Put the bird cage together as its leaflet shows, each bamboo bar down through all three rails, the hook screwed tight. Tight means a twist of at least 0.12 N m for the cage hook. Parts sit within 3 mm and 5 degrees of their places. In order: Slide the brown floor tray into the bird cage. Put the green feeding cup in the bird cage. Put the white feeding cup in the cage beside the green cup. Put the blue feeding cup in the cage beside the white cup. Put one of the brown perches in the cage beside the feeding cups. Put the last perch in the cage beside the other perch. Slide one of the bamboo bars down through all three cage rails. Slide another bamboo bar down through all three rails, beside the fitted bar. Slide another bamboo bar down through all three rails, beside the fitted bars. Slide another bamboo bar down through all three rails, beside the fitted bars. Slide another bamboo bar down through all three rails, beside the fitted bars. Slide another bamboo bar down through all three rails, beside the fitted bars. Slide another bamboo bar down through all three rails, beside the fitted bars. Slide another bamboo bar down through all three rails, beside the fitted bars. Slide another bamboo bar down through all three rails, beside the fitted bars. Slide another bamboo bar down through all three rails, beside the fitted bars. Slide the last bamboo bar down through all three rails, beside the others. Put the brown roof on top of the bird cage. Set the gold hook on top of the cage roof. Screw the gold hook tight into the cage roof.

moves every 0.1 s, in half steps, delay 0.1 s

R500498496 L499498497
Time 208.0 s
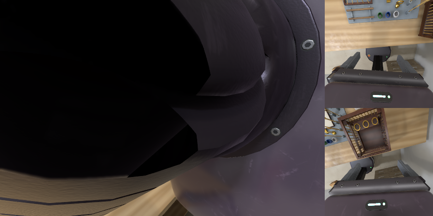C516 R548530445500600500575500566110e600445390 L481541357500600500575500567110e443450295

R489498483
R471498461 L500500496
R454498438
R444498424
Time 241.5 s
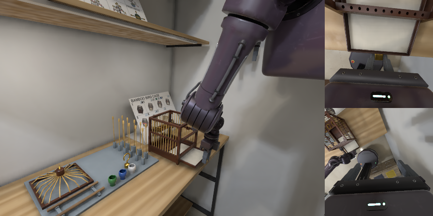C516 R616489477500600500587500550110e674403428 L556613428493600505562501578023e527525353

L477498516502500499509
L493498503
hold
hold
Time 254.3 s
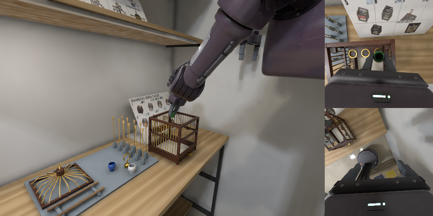C516 R616489477500600500587500550110e674403428 L517572476475593526573500569032e520510375

L494536502
L497524500
L499514498
L497508500
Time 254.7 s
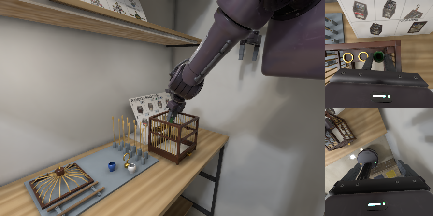C516 R617489477500600500587500550110e675403428 L516579477475593526572500569032e520509376

L496506498
L494504499
L496502501
L499504498
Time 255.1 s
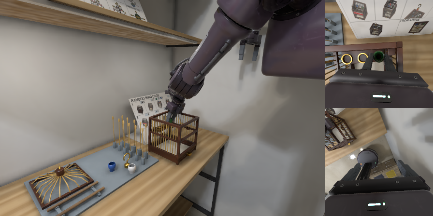C516 R616489476500600500587500550110e675403428 L515580477475593526573500569032e521508377

L500506497
hold
hold
L497500497500500500514
L497500497500500500507
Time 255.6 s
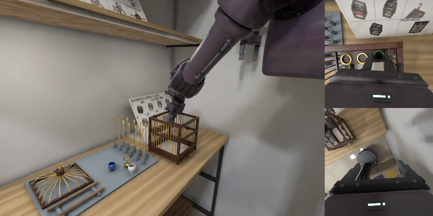C516 R617489476500600500587500550110e674403428 L516581477475593526573500569032e521508377

hold
hold
hold
hold
hold
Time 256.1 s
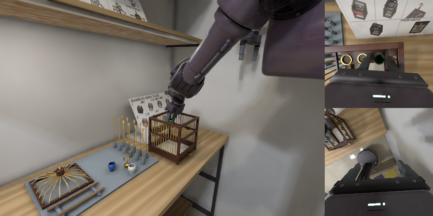C516 R616489477500600500587500550110e674403428 L515581477475593526573500569039e521508377

L502498496
L502494493
L505470491
L510442487
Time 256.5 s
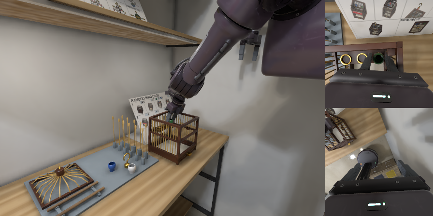C516 R617489477500600500587500550110e675403428 L516580477475593526573500569039e520509376

L515424483
L517420476500502500511
L505434458501508502500
L488454438504514505500e489532448
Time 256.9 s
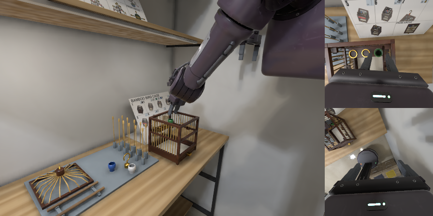C516 R617489477500600500587500550110e675403428 L519564473475593527574500568039e521514370

L469476417508520507500e473534425
L457492406508526507500
L454500401506528508500
L455500403508528507500
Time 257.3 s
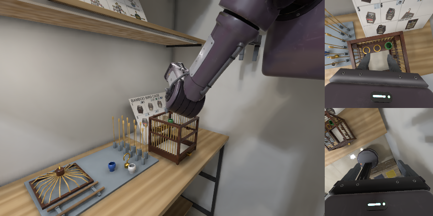C516 R616488476500600500587500550110e674403428 L512559455476590537584500554050e514521349

L458500403508528507500
L458500403506530508500
L455502406506530508500e434452376
L453504407508528507500e435434375
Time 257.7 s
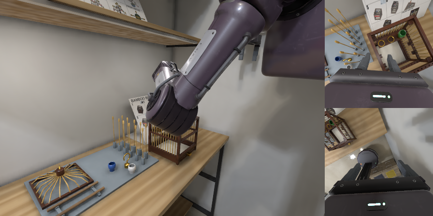C516 R616488476500600500587500550110e674403428 L502559434480586547594503535050e501516322

L447506409507530505500e447424383
L441508414505530506500
L434512425502530506500
L429522437499532506500
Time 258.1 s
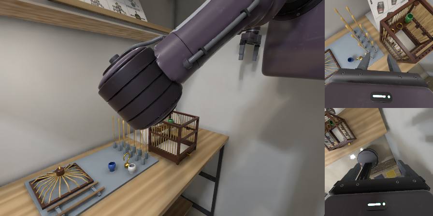C516 R616488476500600500587500550110e674403428 L490561415487583554599507513050e491498299

L423536452497530503500
L424552463493528501500
L443572477490528498500
L466590484491526495500
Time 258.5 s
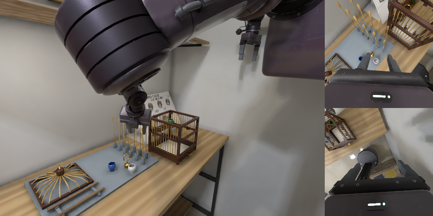C516 R616488476500600500587500550110e674403428 L473571405499585552599508489050e488493299

L488592489492522493500
L502586493492518493500
L506570495493514495500
L506548498495508497500
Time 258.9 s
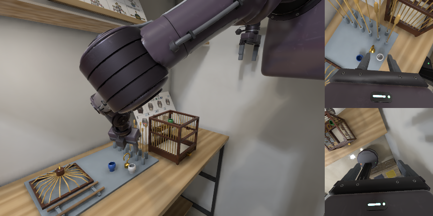C516 R616488476500600500587500550110e674403428 L470591404512588546596501473050e490502309

L503524497497504500500
hold
hold
hold
